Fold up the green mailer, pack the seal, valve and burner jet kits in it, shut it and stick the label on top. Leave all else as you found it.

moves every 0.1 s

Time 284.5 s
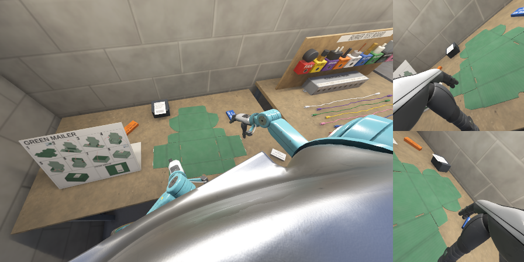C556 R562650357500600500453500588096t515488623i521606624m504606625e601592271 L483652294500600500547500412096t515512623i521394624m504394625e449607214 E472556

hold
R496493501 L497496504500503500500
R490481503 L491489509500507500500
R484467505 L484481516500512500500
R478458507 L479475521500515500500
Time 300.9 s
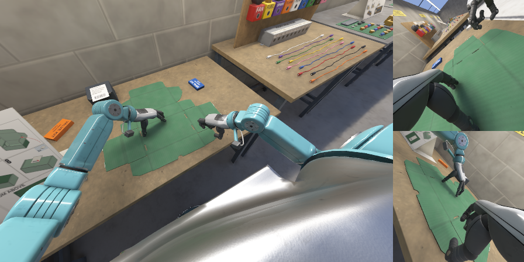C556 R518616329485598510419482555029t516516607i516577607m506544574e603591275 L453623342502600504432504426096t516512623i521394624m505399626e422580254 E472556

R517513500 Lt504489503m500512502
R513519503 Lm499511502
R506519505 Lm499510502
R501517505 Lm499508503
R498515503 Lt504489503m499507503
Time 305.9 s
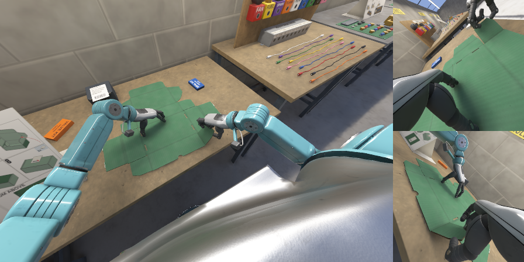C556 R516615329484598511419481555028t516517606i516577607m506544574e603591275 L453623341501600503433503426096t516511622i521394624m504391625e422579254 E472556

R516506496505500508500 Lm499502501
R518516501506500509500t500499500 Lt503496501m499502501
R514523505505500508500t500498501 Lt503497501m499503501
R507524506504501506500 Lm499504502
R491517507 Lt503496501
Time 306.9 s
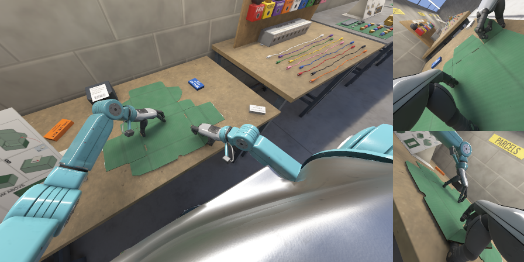C556 R506624325471593520422464552030t512516607i516577607m506544574e596597261 L453623341501600503433503426096t515512622i521394624m504392625e422579254 E472556

R465496484500502502500t502500500 Lm500506503
R471490488501504504500t504501499
R480481497502504504500t505502499
R487475506502503503500t505502498 Lt505497501m502502502
R489473515501503502500t505503498 Lt506497501m503500502
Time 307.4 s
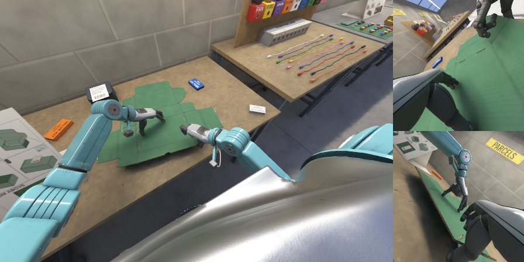C556 R496617323468592524426460555032t514514607i516577607m506544574e584603256 L452623342501600504433503426096t513512622i521394624m502397626e422580254 E472556

R488475520501503501500t505504498 Lt507497501m503499501
R485480524500503500500 Lm503498501
R485486528499503499500 Lm503498501
R485493532498503498500 Lm503498501
R485500534497503497500t498502499 Lm503497501
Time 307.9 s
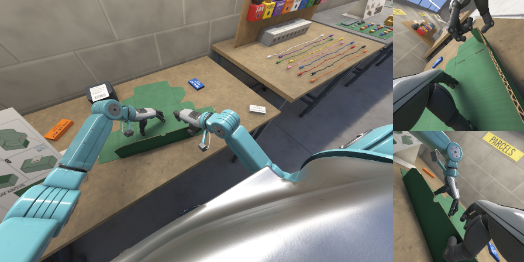C556 R489610335471593524428462559029t520516607i516577607m506544574e572606268 L452623342501600503433503426096t513510622i521394624m503393625e422579254 E472556

R485508533496502496500 Lm503498501
R484513531496501495500t497502499 Lt506499500
R488513523t496502499
R494511514499500499500t496502499 Lm505507502
Rt495502499 Lm505508502
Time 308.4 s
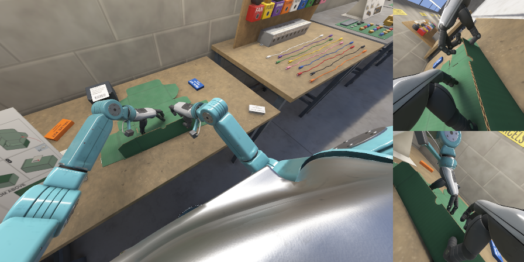C556 R484612343476595519427469561030t519516607i516577607m506544574e563605280 L452622342501600504434504425096t515508622i521394624m502387624e422580255 E472556

Rt495502499 Lm506510502
Rt494502499 Lm506511503
Rt494502499 Lm506512503
Rt494502499 Lm506513503
Rt494502499 Lt504499500m506514503
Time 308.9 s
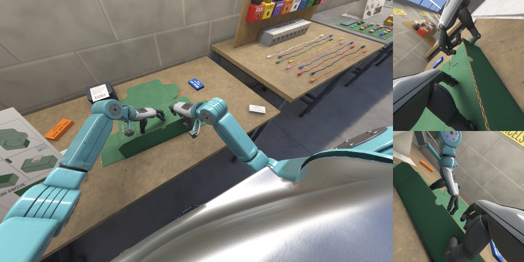C556 R484612343476595519427470562030t518516607i516577607m506544574e563605280 L452622342501600504434504425096t515509622i521394624m504389624e422580255 E472556

Rt494502499 Lm505515503
Rt493502499 Lm504515504
hold
Lm502514504
Rt494503499
Rt494503499 Lm501513503
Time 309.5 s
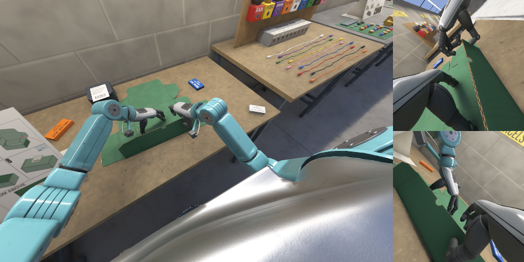C556 R484612343476595519428470562030t516516607i516577607m506544574e563605280 L453622342502600505433505426096t514509622i521394624m507394625e422580255 E472556

Lm500513503
Lm500512503
Lm499512503
hold
Rt493503499 Lm499511503
Lm498511503
hold
Rt493503499 Lm498511503
hold
Lm498510503
Rt493503499
hold
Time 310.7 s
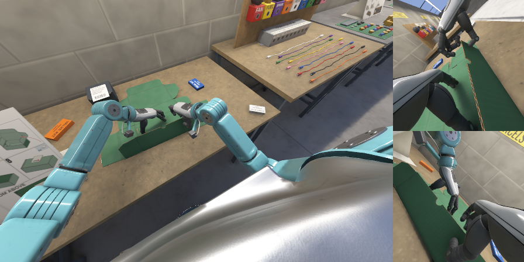C556 R484612343476595519428469562030t516516607i516577607m506544574e563605280 L453622342503600505432506427096t514509622i521394624m505395625e422580255 E472556

R498509511
R493509515e502496511 Lm498509503
R489509518e501494516
R486508518 Lm499504501
R490503512t499501499 Lm499498500
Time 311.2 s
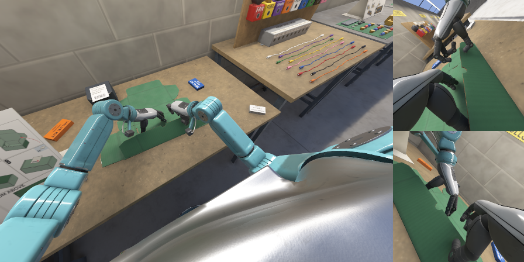C556 R480614347477595520427469562028t510518606i516577607m506544574e562604284 L453623341502600504432504426096t518509622i521394624m504401627e422580254 E472556

R494502507t501501500 Lm499496500
Rt502500500 Lm499496500
Rt503500500 Lm499495501
Rt503500500 Lm499494501
Rt504500500 Lm499493501
